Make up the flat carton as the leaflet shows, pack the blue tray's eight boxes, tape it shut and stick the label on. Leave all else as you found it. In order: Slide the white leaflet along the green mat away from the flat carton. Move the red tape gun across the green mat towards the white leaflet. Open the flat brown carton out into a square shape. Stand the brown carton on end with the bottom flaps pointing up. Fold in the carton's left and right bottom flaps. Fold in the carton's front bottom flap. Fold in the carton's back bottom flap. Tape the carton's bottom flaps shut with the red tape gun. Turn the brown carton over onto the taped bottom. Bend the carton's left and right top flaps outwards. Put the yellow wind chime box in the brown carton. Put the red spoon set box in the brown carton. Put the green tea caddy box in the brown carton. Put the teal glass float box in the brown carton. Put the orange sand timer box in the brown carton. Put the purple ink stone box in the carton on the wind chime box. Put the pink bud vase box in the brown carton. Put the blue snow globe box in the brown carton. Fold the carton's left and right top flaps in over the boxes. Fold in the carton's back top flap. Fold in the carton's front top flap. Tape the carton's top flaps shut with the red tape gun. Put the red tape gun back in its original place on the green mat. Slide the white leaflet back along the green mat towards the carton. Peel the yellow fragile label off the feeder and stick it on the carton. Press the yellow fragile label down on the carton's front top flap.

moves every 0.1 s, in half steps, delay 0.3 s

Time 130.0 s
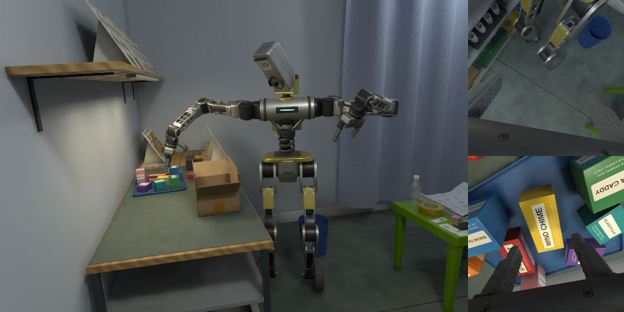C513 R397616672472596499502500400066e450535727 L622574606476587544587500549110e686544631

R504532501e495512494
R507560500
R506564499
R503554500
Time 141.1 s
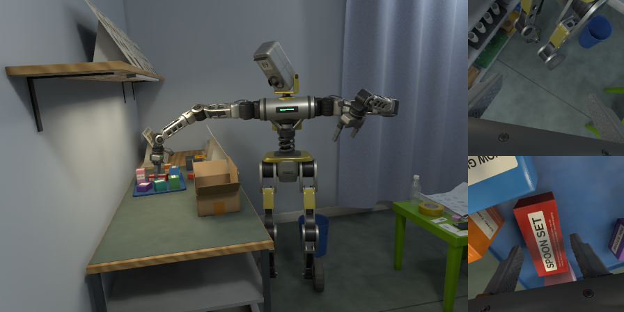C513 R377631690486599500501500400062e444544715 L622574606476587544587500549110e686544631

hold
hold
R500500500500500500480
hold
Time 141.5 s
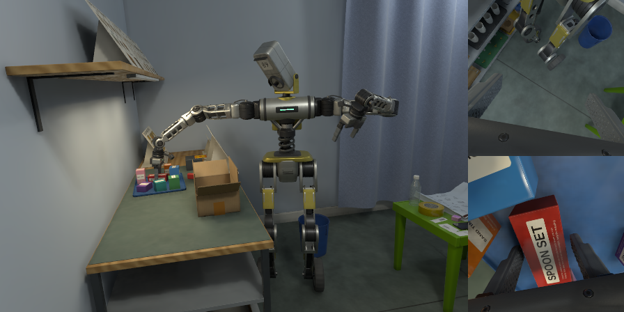C513 R377635691486599500501500400062e444545713 L622574606476587544587500549110e686544631

hold
R498500499500500500495
R501492498
R501456498
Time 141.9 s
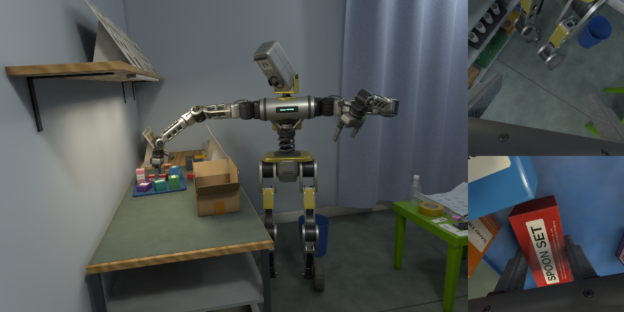C513 R377635691486599500501500400045e444545713 L622574606476587544587500549110e686544631

R502414501
R502390501
R506392495500502500500
R527414473500512500500
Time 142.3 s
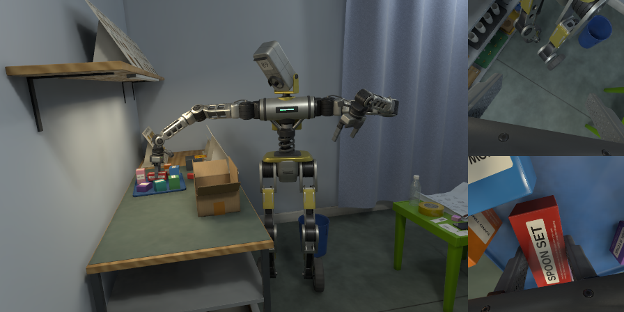C513 R377626690486599500501500400045e445543717 L622574606476587544587500549110e686544631

R550436452500524500500
R566452437500532500500e510488517
R571460430498534499500
R573462427498536499500
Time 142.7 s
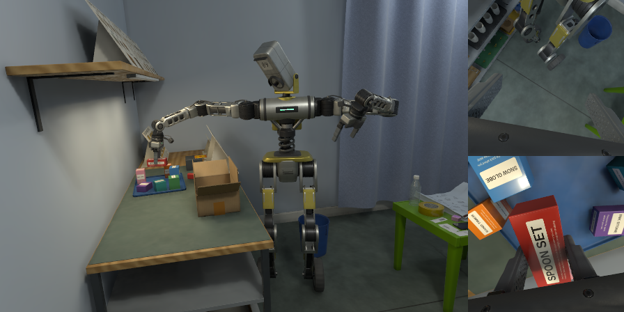C513 R383607685485599501492500400045e449537725 L622574606476587544587500549110e686544631

R576462426500536497500
R578464426500536497500
R577464425498536499500
R576462426500536500500
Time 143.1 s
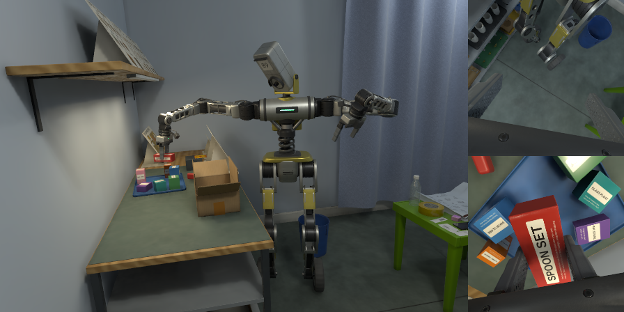C513 R398599671486599505467500406045e449535725 L622574606476587544587500549110e686544631

R575462428500536500500
R575462428498536499500
R576464426498536499500
R577468425500536497500
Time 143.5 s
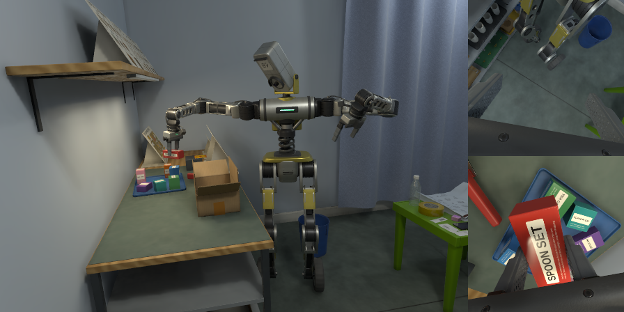C513 R414591655488599508444500417045e446536719 L622574606476587544587500549110e686544631

R577474425501536498500
R578482426500536500500
R580492424500536500500
R581498423498536499500
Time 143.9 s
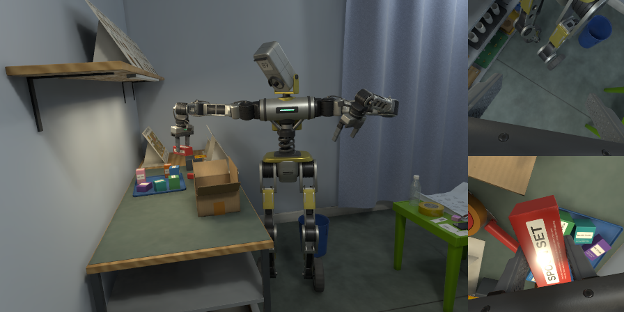C513 R431584640491599511424500435045e442539705 L622574606476587544587500549110e686544631

R579502422498536499500e495520408
R579502422500536500500e503514408
R581502423500536500500
R581502423500536500500
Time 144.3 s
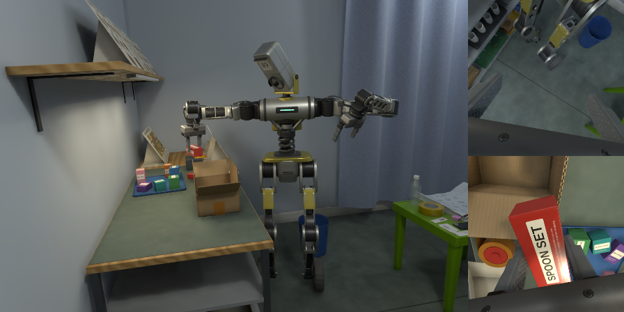C513 R448583624494599512410500456045e440544687 L622574606476587544587500549110e686544631

R575502428498532499500
R547502455498520499500e515500449
R516500485
R500498500
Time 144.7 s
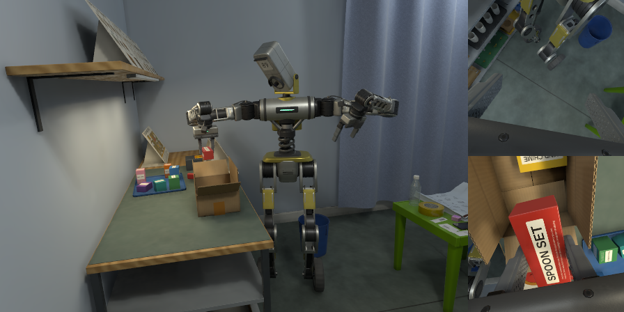C513 R465583608497599514402500480045e444547667 L622574606476587544587500549110e686544631

hold
R499508502
R499544504
R499584509
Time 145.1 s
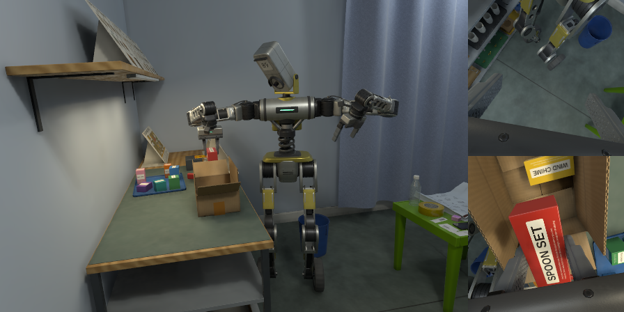C513 R467584606498599513401500484045e444546665 L622574606476587544587500549110e686544631

R497604510
R497604510
R499600509499502502500
R498594506
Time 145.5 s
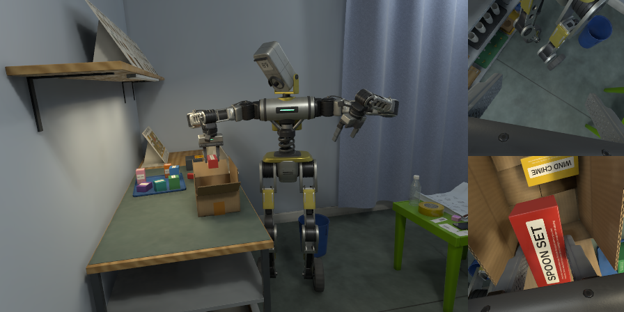C513 R467598607498599514401500483045e444550667 L622574606476587544587500549110e686544631

R499590504500500500500
R499584502e505516494
R500570500e506516492
R500554497e506516492
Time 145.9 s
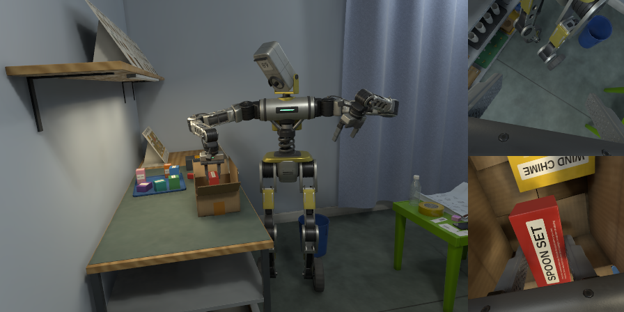C513 R467619609498599514401500484045e444556669 L622574606476587544587500549110e686544631

R500544500
R500532500500500500510
R502516501500500500506
hold
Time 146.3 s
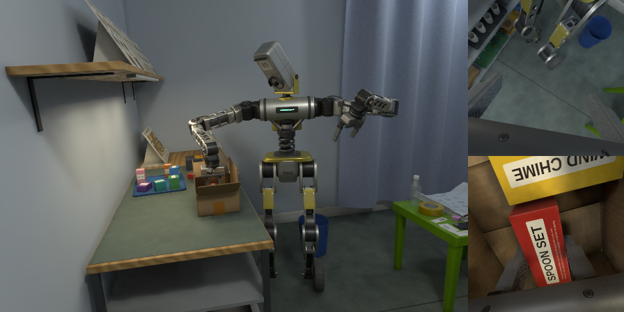C513 R466632609498599514401500484045e445559667 L622574606476587544587500549110e686544631

R500500500
R500492500
R500454500
R500412500
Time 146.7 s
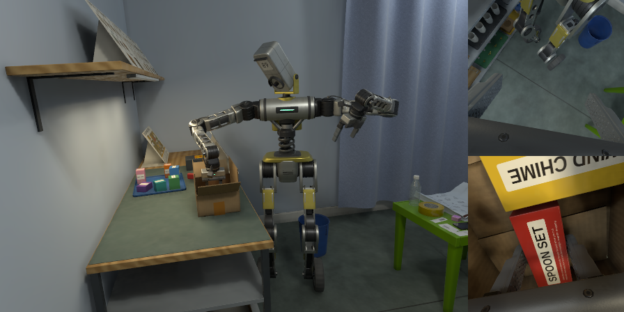C513 R467634609498599514401500484051e446560667 L622574606476587544587500549110e686544631

R501392498
R501390496
R500392493
R501392491
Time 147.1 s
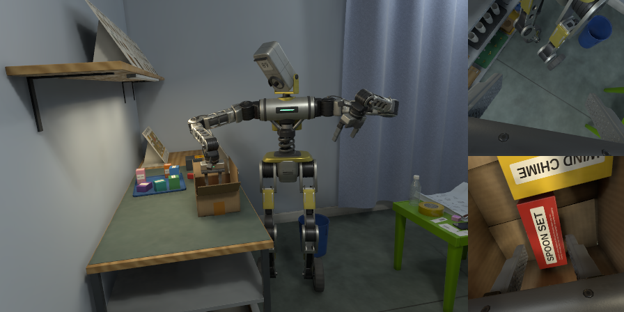C513 R467619609498599513401500484051e444555669 L622574606476587544587500549110e686544631

R500394493
R495402496500504500505e500468490
R471432519497520500500
R445462542493540503511
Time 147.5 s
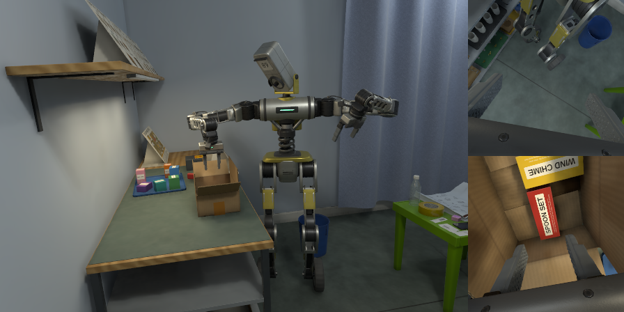C513 R467596607498599513401500484051e444550667 L622574606476587544587500549110e686544631

R428486561490552503500
R422496567490556503506
R418502569490558503500
R418502569488558503505
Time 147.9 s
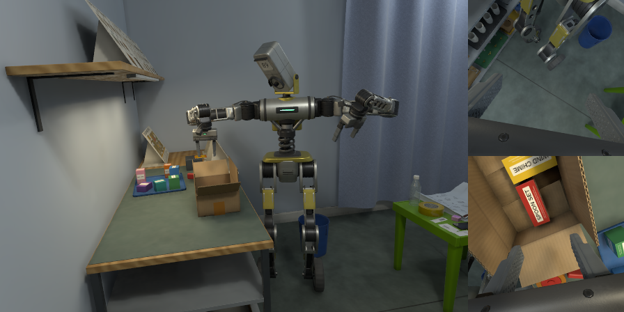C513 R457586614499600509400498509062e441545678 L622574606476587544587500549110e686544631

R419506570488558503500
R422514567489558505500
R425532562491558506500
R429548557493558507500
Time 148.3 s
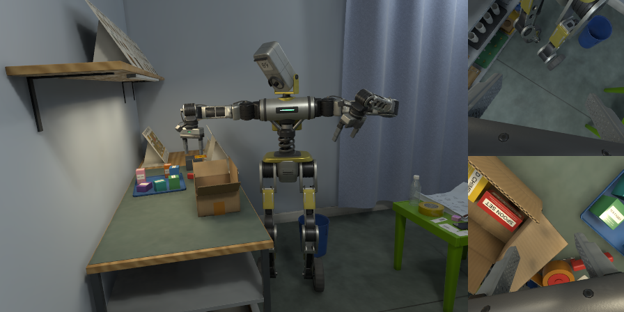C513 R439587629499600501413499550073e441541700 L622574606475587544587500549110e686544631

R433564555494558508500
R437572553495558511500
R438576551495558511500e510496527
R443570548496554509500
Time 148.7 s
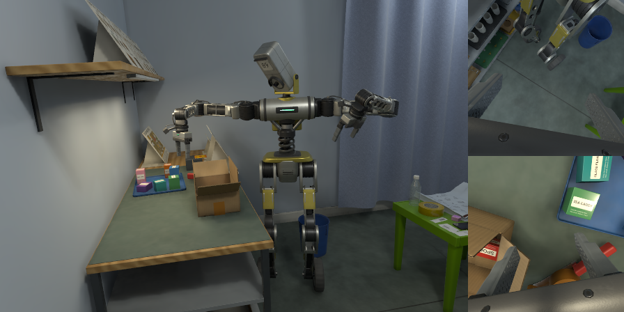C513 R424596641494600496442500582073e444537713 L622574606476587544587500549110e686544631

R463542530495534506500
R486516512
hold
hold
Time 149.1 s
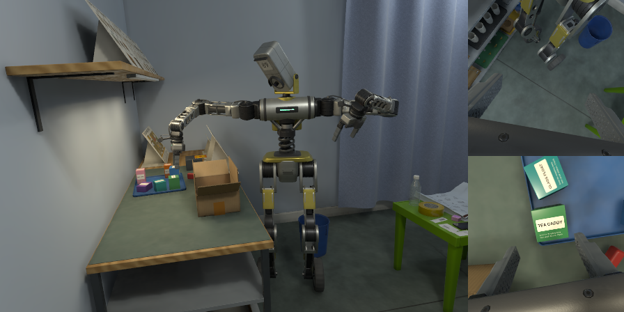C513 R413610651487599496475500597073e446536717 L622574606476587544587500549110e686544631

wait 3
R501498498
hold
R501500498
hold
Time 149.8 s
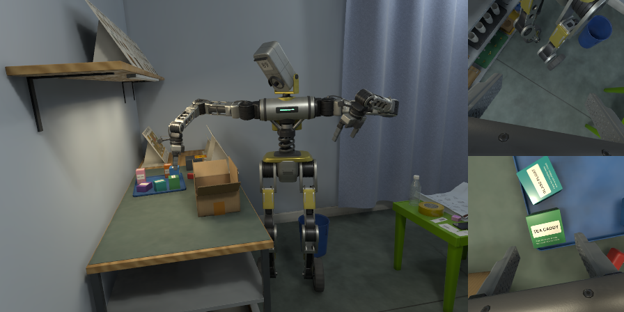C513 R413610651486599496475500597073e446536718 L622574606476587544587500549110e686544631

hold
R500530500
R500560503500502500500
R499566502
R499554502
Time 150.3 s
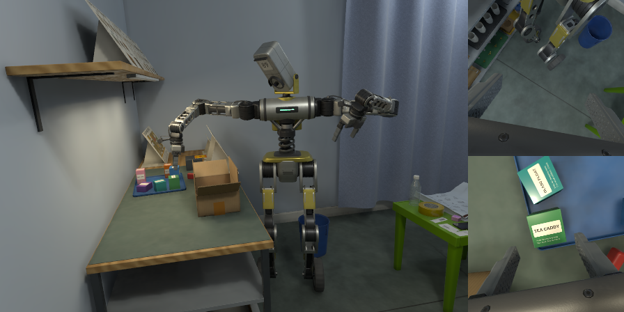C513 R413612650486599496475500597073e445536717 L622574606476587544587500549110e686544631

R500544500
R500536500
R500522500
hold
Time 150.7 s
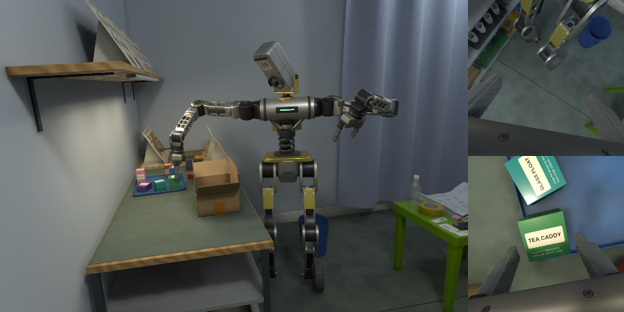C513 R413624651486599496476500597073e444537713 L622574606476587544587500549110e686544631

hold
R500500500500500500479
hold
hold
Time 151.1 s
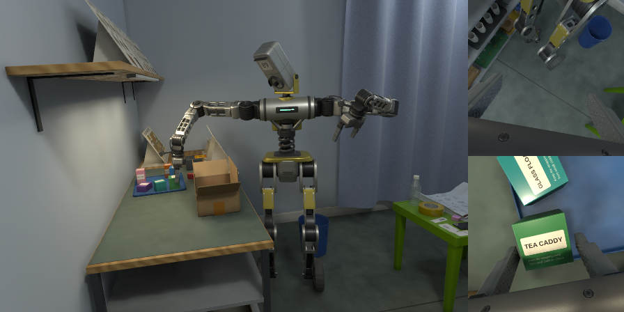C513 R413627651486599496476500597073e443538712 L622574606476587544587500549110e686544631

R501500498500500500495
R501492498
R500454500
R500412500
R502392501
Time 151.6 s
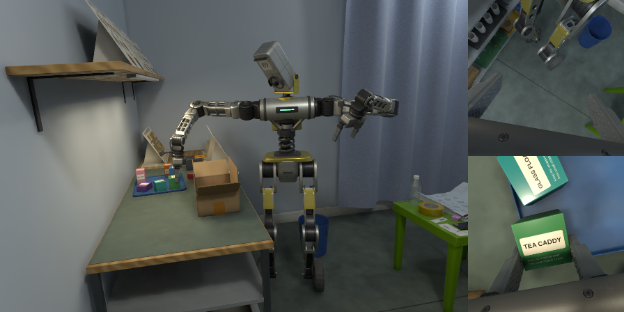C513 R413627651486599496476500597055e443538712 L622574606476587544587500549110e686544631

R505392496e512498528
R516400482
R530408470501502498500
R542414459
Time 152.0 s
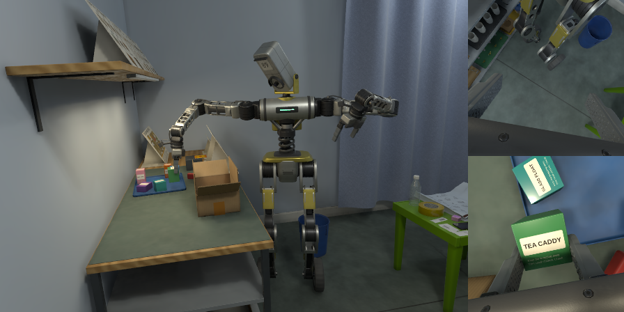C513 R413609651486599496476500597055e446535718 L622574606476587544587500549110e686544631

R547418452500504500500
R550422448
R552428446500504500500
R558444441500504500500
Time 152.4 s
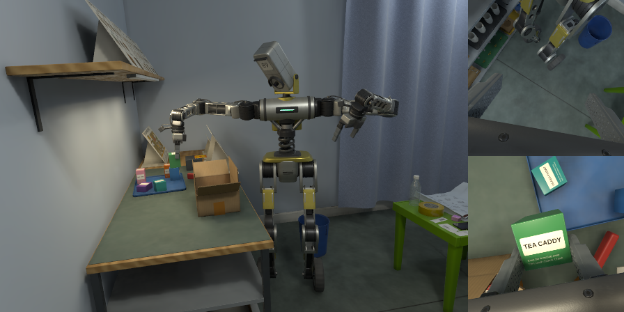C513 R420590644487599497477500597055e445537715 L622574606476587544587500549110e686544631

R564464435
R569484429500502500500
R574496425500504500500
R576502422500504500500
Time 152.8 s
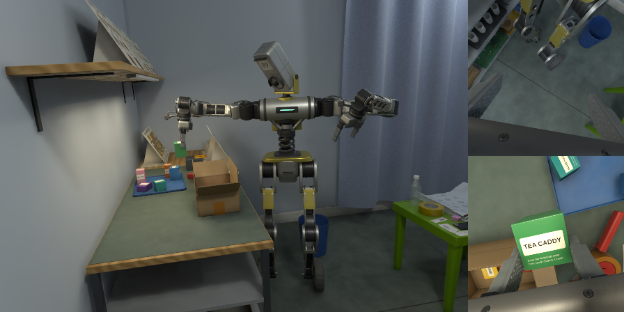C513 R432576632486599497480500598055e441540702 L622574606476587544587500549110e686544631

R576504422
R575504424498502499500e509512405
R572502429498504499500e516504410
R545500456e514502441
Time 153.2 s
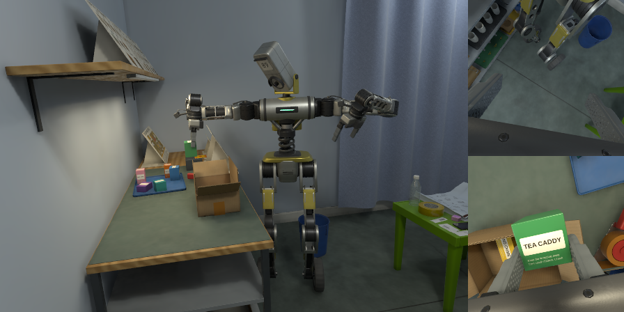C513 R448575616486599498482500598055e440544682 L622574606476587544587500549110e686544631

R516500485
hold
hold
hold
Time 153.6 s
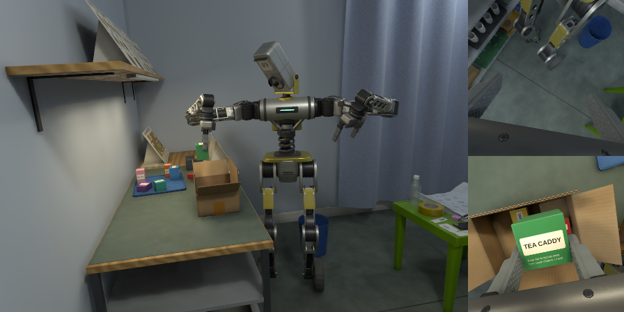C513 R460576605486599498484500599055e443545669 L622574606476587544587500549110e686544631

hold
R494542505
R487586508
R486608509
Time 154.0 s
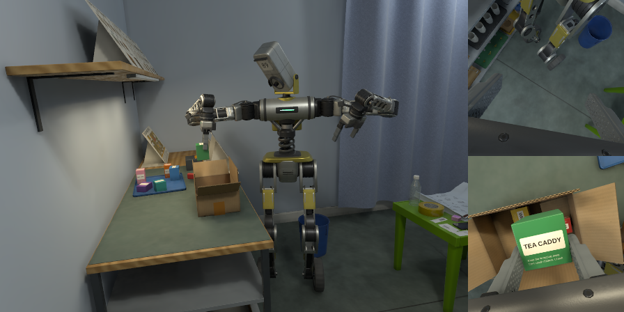C513 R460576605486599497484500599055e443545670 L622574606476587544587500549110e686544631

R486604509
R490600507
R491596506
R496590502
